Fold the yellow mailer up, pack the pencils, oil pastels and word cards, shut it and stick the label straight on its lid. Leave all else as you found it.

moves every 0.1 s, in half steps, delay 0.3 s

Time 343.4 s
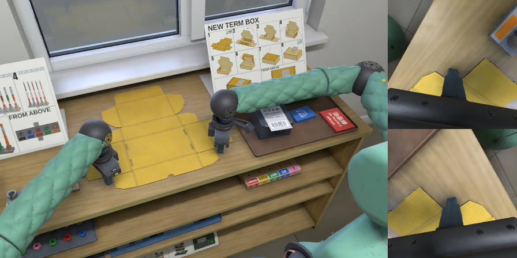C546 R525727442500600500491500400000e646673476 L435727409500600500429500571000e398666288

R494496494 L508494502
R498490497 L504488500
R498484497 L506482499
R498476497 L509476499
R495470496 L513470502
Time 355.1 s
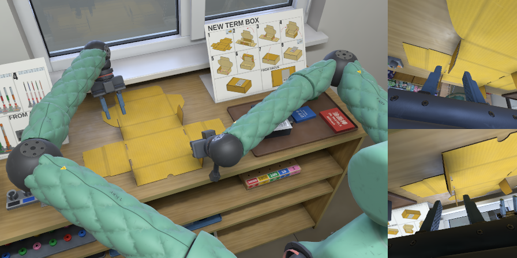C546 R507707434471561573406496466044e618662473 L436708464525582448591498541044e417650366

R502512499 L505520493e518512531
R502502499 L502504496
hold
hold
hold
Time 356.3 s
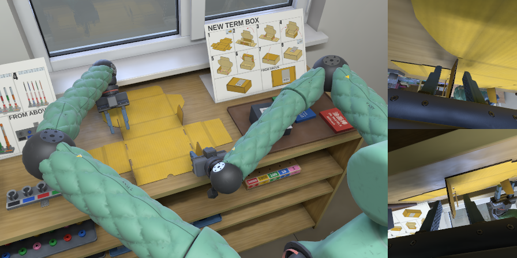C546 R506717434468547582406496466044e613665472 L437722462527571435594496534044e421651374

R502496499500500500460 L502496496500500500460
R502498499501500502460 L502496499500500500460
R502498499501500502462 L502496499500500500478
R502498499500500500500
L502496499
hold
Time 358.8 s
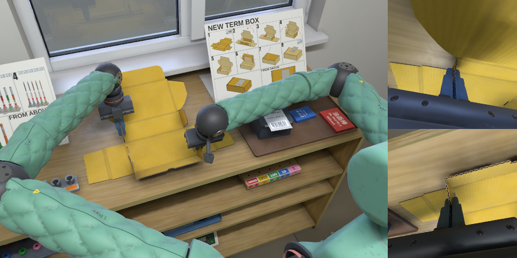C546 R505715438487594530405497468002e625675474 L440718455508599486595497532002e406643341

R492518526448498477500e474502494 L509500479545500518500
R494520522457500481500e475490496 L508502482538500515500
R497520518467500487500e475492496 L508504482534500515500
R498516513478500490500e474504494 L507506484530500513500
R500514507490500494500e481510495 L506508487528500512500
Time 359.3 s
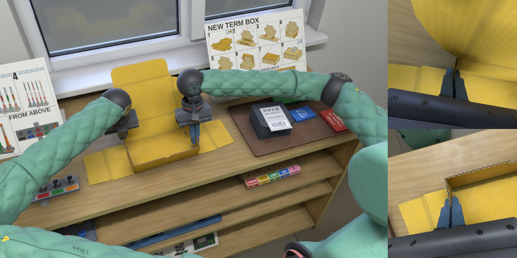C546 R503717444509596473406499467002e622682473 L441717450490594533594498533002e400647316

R500510504499500498500 L506508487524500509500
L506510487519500510500
R500508504505498501500 L506510490517500509500
L507510492513500506500
L506508494504500502500
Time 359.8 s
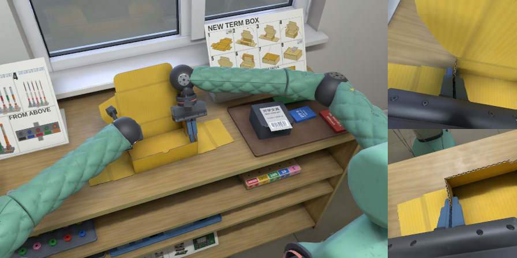C546 R502719447517586452406500466002e619682472 L442718447479578559594499534002e398654302

hold
hold
R501508502505502501540
R501508502505502501540
R501508502505502501540
R502502499503500501537
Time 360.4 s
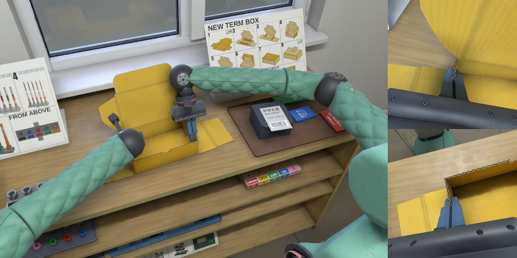C546 R502719447518586452406500465002e618682472 L443718445475570567594500535002e398657299

hold
hold
hold
hold
R502490503501498502500
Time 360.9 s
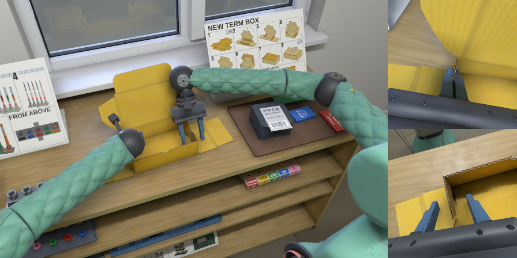C546 R502720448517587453406500465056e618682472 L443718445475570567594500535002e398657299

R500452521502490503500
R503418537502478508500e484452500
R520426530505458513500e498422504
R539454517507440519500e517398506 Le500502512
R551474508508432521500e535398505
R553484509509432523500e540442505
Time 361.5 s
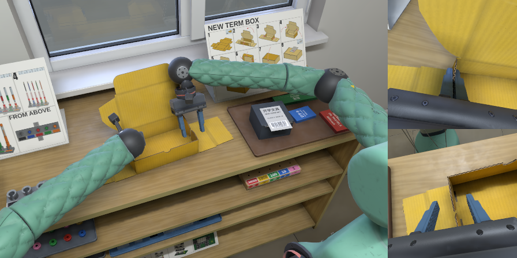C546 R502711452518588456409498458056e618676473 L443718445475570567594500535002e398657299

R556490509509432523500e542476506
R557494511508432521500e553464504
R559500514509430523500e558472504
R558510517509430523500e570502506
R560530523507432524500e573530506
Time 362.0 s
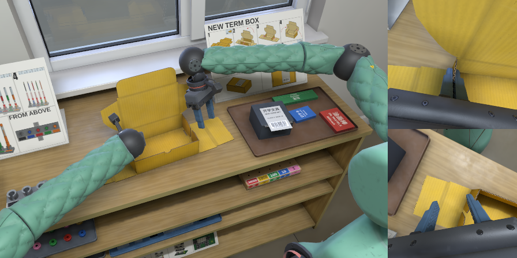C546 R515704456521595476452488413056e629656475 L443718445475570567594500534002e398657299

R558544529509434523500e576542504
R557556532509434523500e582550501
R553558527508440521500e580550498
R532534516505466513500 Le499496510
R512510505
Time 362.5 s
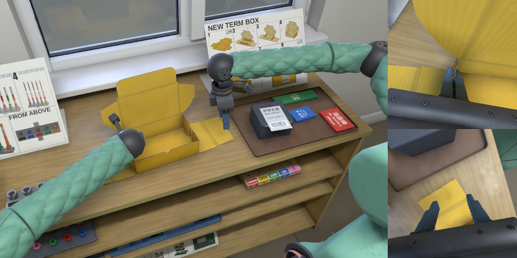C546 R530711461509599495518493402056e651656476 L443718445476570567594500534002e398657299

R500496500500498500500
hold
L500508500
R503502501
R503520510501496502500
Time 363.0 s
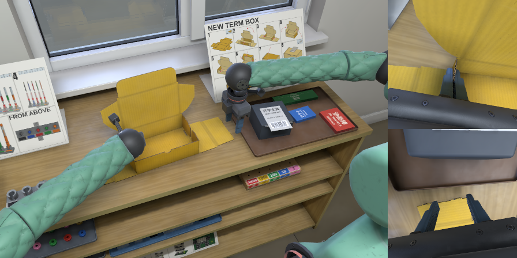C546 R537719465500600500545500411056e663661475 L443718445476570567594500534002e398657298

R503540517501494502500
R503538512500496500500
R502524503
R498508497500496500500
R495502496500492500500
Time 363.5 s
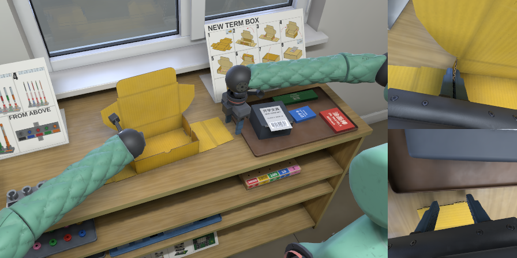C546 R537722467500600500547500412056e663664475 L443718445476570567594500534002e398657299

R493502495500490500500
R493500495500492500500
R495494496
R495486496501496502500
R494478497508496507500
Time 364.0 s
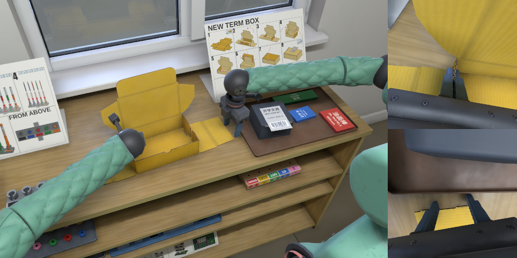C546 R537727468500600500551500414056e662666475 L443718445476570567594500534002e398657299

R493472495518498511500
R490466494524498514500
R486462492528498516500
R483460491528498516500e495474499
R481458490522502518500
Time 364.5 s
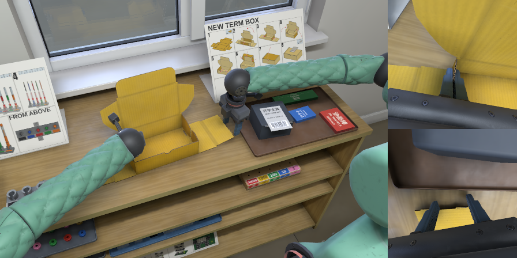C546 R536724468499600505553505415056e662664475 L443718445475571566594500535002e398657299

R487468494498526529500
R495482496468552541500
R495496496443558549500
R487502489428554548500e564600486
R478506482427558533500e533578490
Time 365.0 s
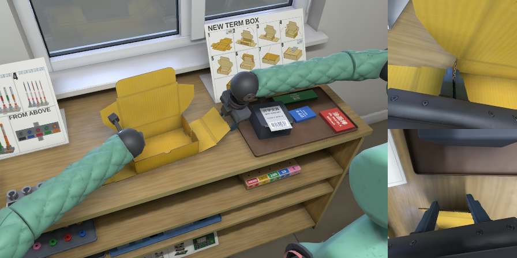C546 R532714466483595526542530414056e665659475 L443718445475570567594500535002e398657299

R472504475431564517500
R465500467432568507500
R461494460436568502500
R454488457442566499500
R449484456449564499500e467520503
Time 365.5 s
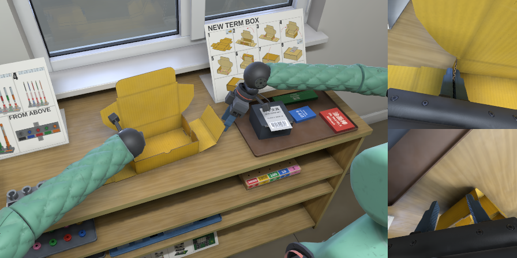C546 R527715463455589487483477404056e677679472 L443718445475571566594500535002e398657299

R448482461459552501500e465514504
R450484464465538504500e463520503
R447488468474526503500e456520504
R448492474487514501500e443510505
R453492479498508492500e436484509 L503508501503500501500
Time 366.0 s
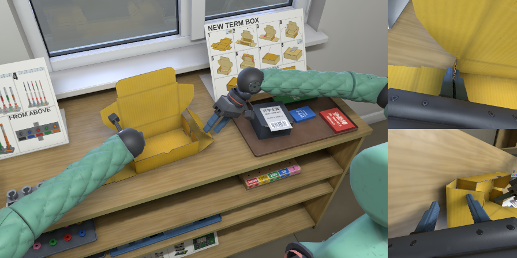C546 R515712452443578474439438451056e671686473 L443718445475570567594500535002e398656299

R462492483505506481500
R476496491515502466500
R489506497521500453500
R495522503527500443500
R501534509530500439500e380412493 Le500504512
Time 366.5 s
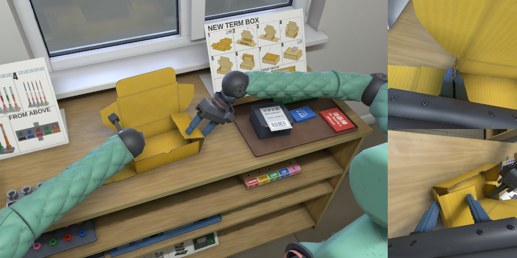C546 R502710446442577473431436468057e656683475 L443718445475570567594500535002e398657299

R508534514524500449500e406434489
R514530517519500461500
R516528516513500474500
R511522512506500487500
R509520508503500494500
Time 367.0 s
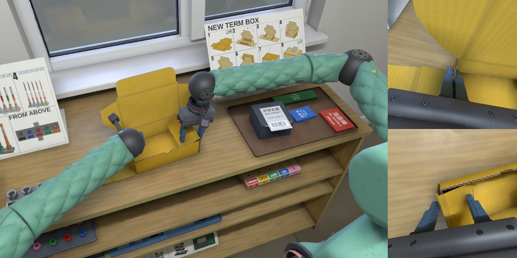C546 R499716447487599494410486459056e631661475 L443718445475570567594500535002e398657299

R506516503
R504508500
R503502498
hold
hold
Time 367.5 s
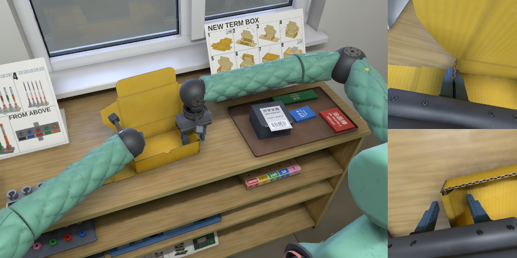C546 R502722450500600500409500458056e625659474 L443718445475570567594500535002e398657299

R502498499500500500460
R502498499500500500460
R503498498500500500460
R507500500500500500477
hold
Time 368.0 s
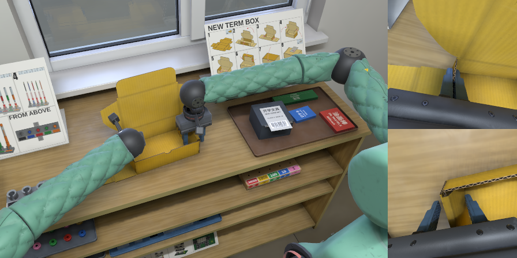C546 R502723449500600500409500458050e625659474 L443718445476570567594500535002e398657299

hold
R501502497500500500497
R501502497500500500497
hold
hold
hold
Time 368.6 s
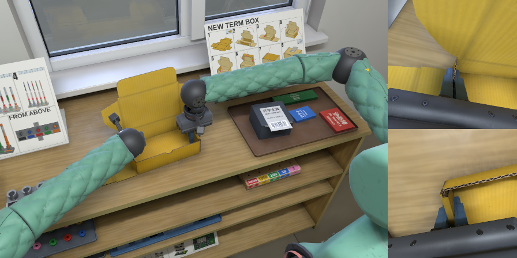C546 R502723450500600500409500458009e626659474 L444718445476571567594500534002e398657299

R499500498
R499506498
R499512498
R499520498
R499528498
R499534498
R501536497
R501534497
hold
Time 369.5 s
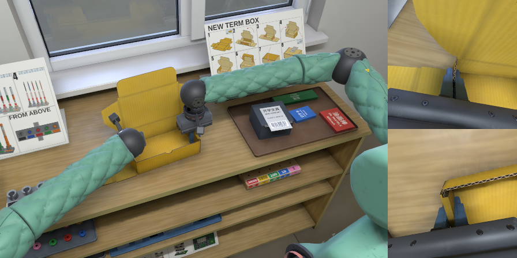C546 R502723450500600500409500458009e625660474 L443718445476571567594500534002e398657299

R501528497
hold
hold
R501510497498502501521
R501496497
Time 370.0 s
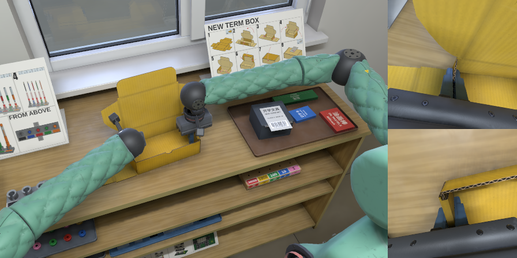C546 R502725450500600501409500458010e625661474 L443718445476571567594500534002e398657299

R501494497
R501484497500500500500
R503454498e492476498
R503422498500498500500e498458497
R500414504500484500500e495460496
R498428508499466498500
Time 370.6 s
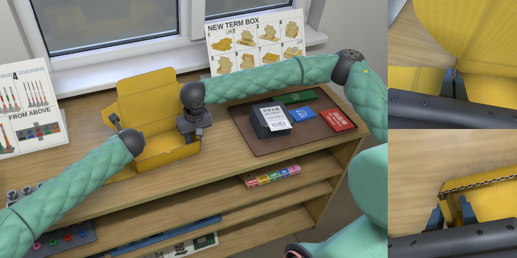C546 R502725450500600500409500459031e625661474 L443718445476571567594499534002e398657299

R497452511500436496500
R497480511502410492500e474496494
R496494509500398493500e475506496
R497498506497396495500e483512498
R500504507496398498500
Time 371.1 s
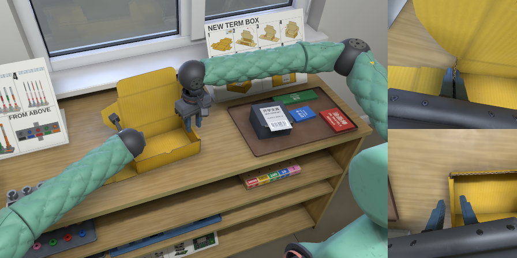C546 R501706451502600500424501435031e625651474 L443718445476571567594499534002e398657299

R501508506496396498500
R502510503496418498500
R500514500497462499500
R501518497500490500500e493512500
R502518499
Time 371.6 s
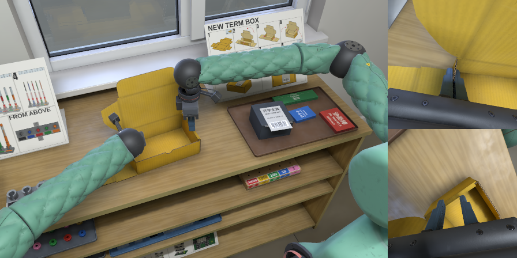C546 R500707454505600502512501401031e622653473 L443718445476571567594500534002e398657299

R503520498
R503520498
hold
hold
hold
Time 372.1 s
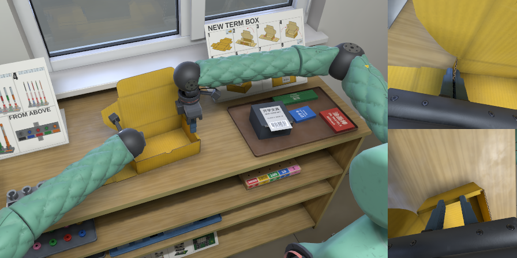C546 R500709454505600502529501404030e622655473 L443718445476571567594499534002e398657299

L498508501504498502540
R503516498 L498508501504498502540
R503514498 L498508501504498502540
L504504502504500502535
R504512500 L512494497504498502500
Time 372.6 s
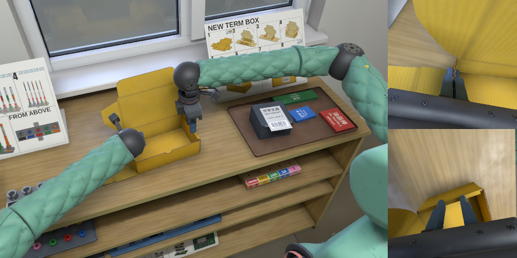C546 R500709454505600502529501404030e622655473 L443718445476571567594499534002e398657299

L519466468504496502500
L519438436502492499500
L490440427496474489500
L460464435489456476500
L444484447486448471500
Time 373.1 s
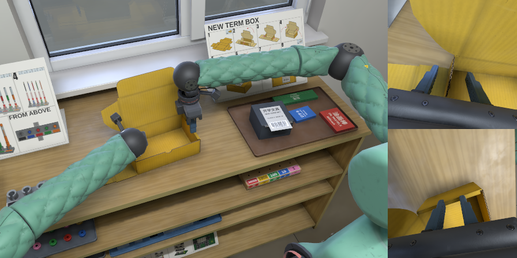C546 R500709454505600502529501404030e622655473 L445717444476571566594500535056e398657297

L441492453485444470500e501496486
L440494456483444471500e501490495
L443494457482444469500
L444494458484442468500
L449496463485444470500
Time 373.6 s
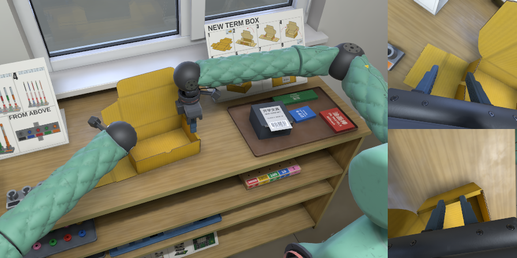C546 R500709454505600502529501404030e622655473 L437707427469580552577488563056e399657286

L459506468483444471500
L468518472483444471500
L477530481486444471500
L482540485487444473500e498498520
L484544488487444473500e498498524
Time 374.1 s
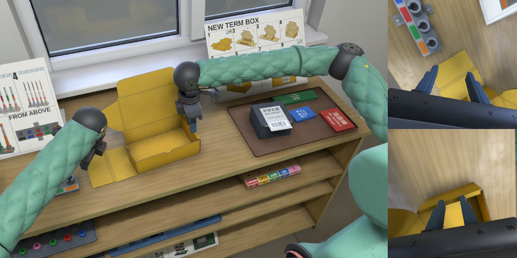C546 R500709454505600502529501404030e622655473 L422706417476594524529484594056e399657283

L486538492488448475500e498500520
L494522494493468483500
L499504498
hold
hold
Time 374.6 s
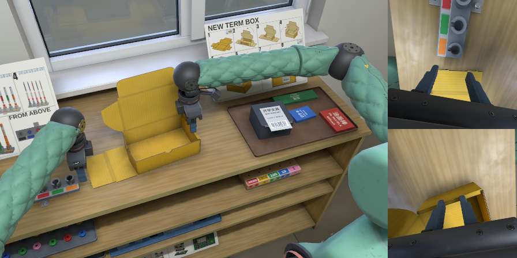C546 R500709454505600502529501404030e622655473 L416717412496600502474497596056e399657287

L503520498
L502542496499498503500
L502540496
L503522498500500500500
L505508501500504500500
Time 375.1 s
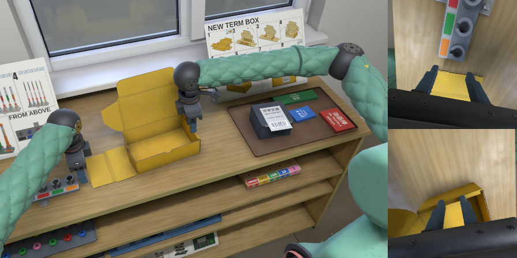C546 R500709454505600502529501404030e622655473 L415720412500600500465500594056e399658287

L508500502500508500500
L509500504500510500500
L509498504500510500500
L509492504
L511484503502504499500
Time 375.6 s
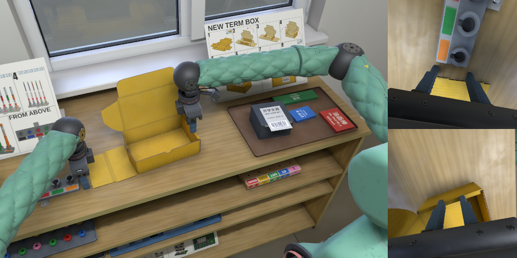C546 R500709454505600502529501404030e622655473 L416727412500600500467500594056e398659287

L511476503509502504500
L508470502518502508500
L511466503527502510500
L515462505530502513500
L519458510530502513500
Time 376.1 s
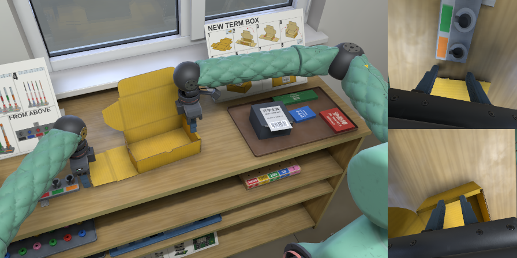C546 R500709454505600502529501404030e622655473 L416725412499600501470499595056e399659287

L520458511527498507500
L516468507520472479500
L508480502511448447500
L511494503501442426500
L519502505492446417500
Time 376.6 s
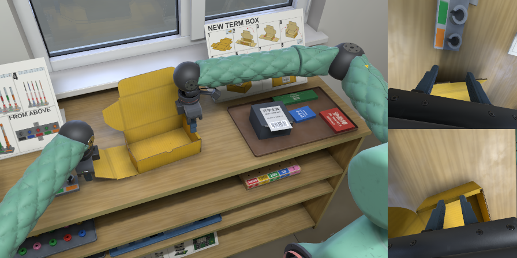C546 R500709454505600502529501404030e622655473 L419715414487595527471471591056e400661276

L531504505478440422500e499492522
L541502507467434434500
L550496506462434446500
L558496504460434451500
R502512496 L563488510464434458500
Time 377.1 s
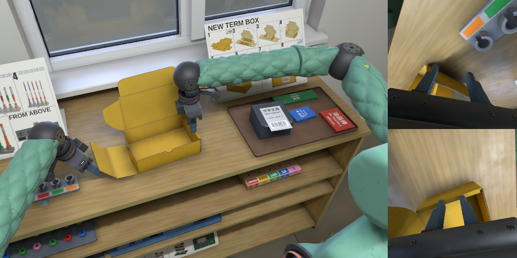C546 R500709454505600502528501404031e622655473 L423714415528592529424503565056e400662274

L568484514467438463500
L566482515474450467500
L563482517479462471500
L561488522485474478500
L559492526491484489500e496484541
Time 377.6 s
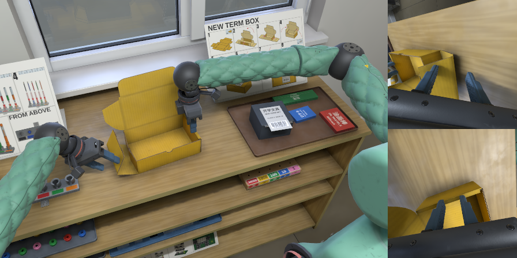C546 R500709454505600502528501404031e622655473 L437713417553581525416555501056e400662278

L548492523493492504500
L539490519489496518500
L525498511482498533500
L511508507477500548500
L504522507473500557500
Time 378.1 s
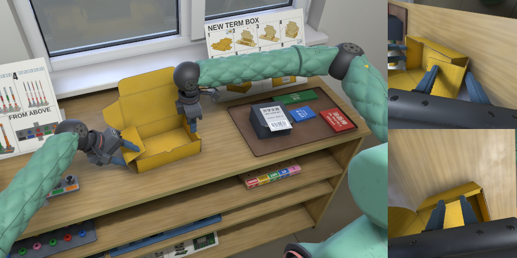C546 R500709454505600502528501404031e622655473 L454710424559575528431566469056e399659284

L498534508472500560500e506444603
L487536505477500552500
L479532500481500539500
L478530499487500526500
L483526498493500516500
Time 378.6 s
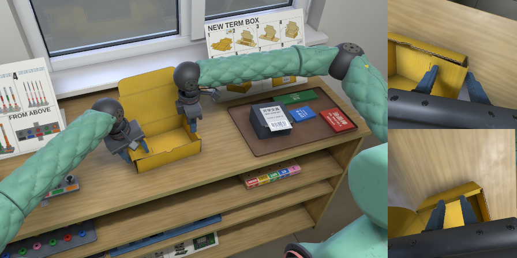C546 R500709454505600502529501404031e622655473 L457713426526596512413529459056e399648305

L492520498
L496514498
hold
hold
L502498499
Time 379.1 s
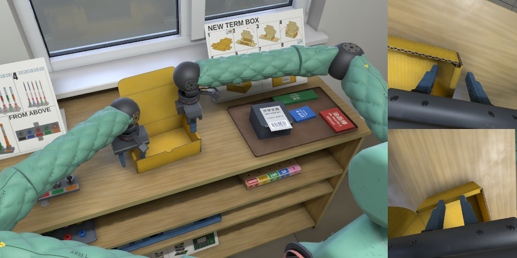C546 R500709454505600502529501404031e622655473 L453722427500600500409500458056e400645314

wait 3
L502498499500500500460
L502498499500500500460
L502498499500500500460
L499498498499500503475
hold
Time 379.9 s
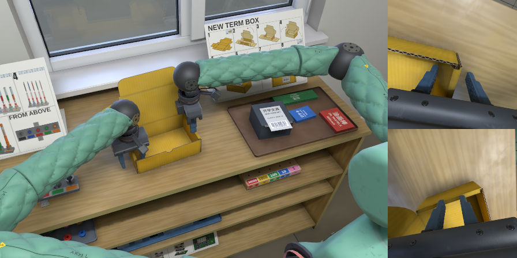C546 R500709454505600502529501404031e622655473 L452723427500600500409500458052e400645314

hold
hold
hold
hold
R504512500500500500500
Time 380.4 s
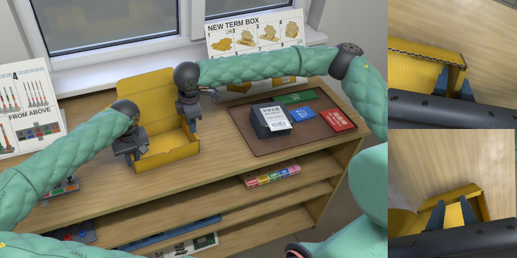C546 R500709453505600502529501404031e622655473 L453723427500600500409500458018e400645314

L502500499500500500497
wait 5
L502504499
L502510499
L502520499
L502528499
L502532499
L502534499
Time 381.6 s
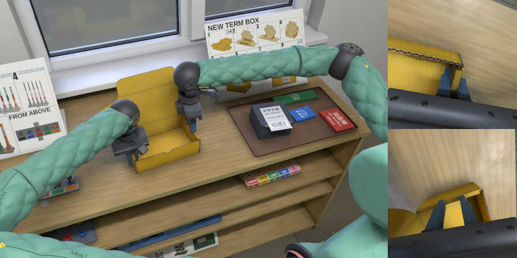C546 R500709454504600502529501404031e622655473 L452723426500600500409500458009e400645314

L501534497
hold
hold
hold
L501508497497498499521e503496512
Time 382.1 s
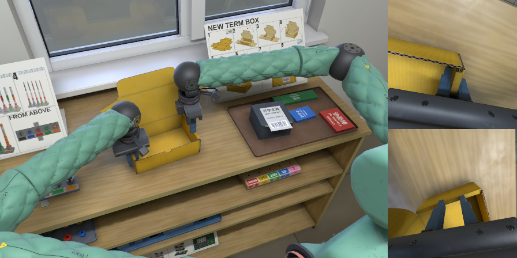C546 R500709454504600502529501404030e622655473 L452725427499600501409499458009e400646314

L501496497
L502492499
L503484498500500500500
L503454498
L502422499500502500500
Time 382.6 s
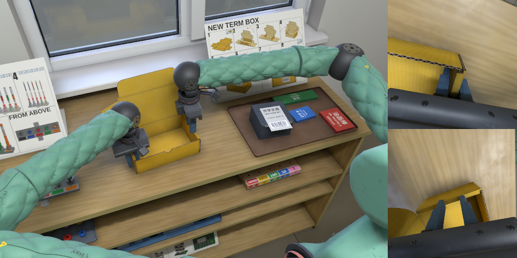C546 R500709454505600502529501404030e622655473 L452725427500600500409500458024e400645314

L500414504500516500500e505476504
L498426508498536501500e506474510
L497454511496566505500e506482522
L499480510493592508500e505490529
L499492510492606507500e503498529
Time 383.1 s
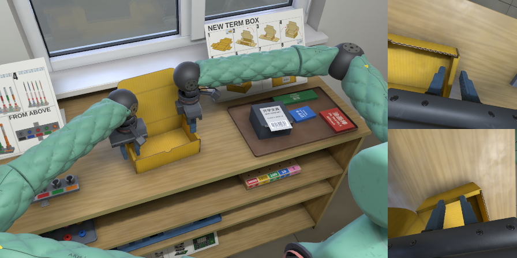C546 R500709454505600502529501404030e622655473 L452712427500600500407500462030e401642313

L498498508494606501500e501502518
L497502506495608499500
L498508504495606499500
L501512502496578498500e500510512
L503514501499530498500
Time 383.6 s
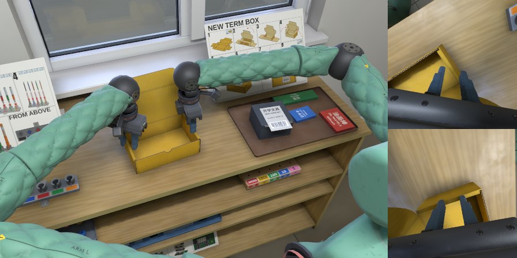C546 R500709454505600502529501404030e622655473 L451706430495600498406496534030e402639316

L502516499
L502520499
L502520499
hold
hold
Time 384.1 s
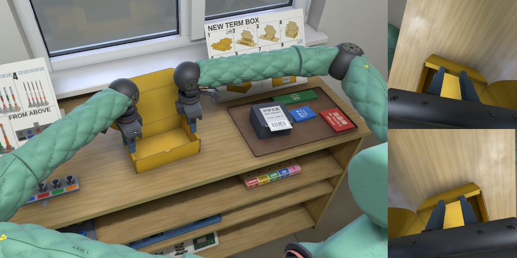C546 R500709454505600502529501404030e622655473 L450709431495600498446499584030e401641317

hold
hold
R504492500500502500528 L501502497498500501510
R510468501 L498480497502500499500
R537442511 L483440487509502483500
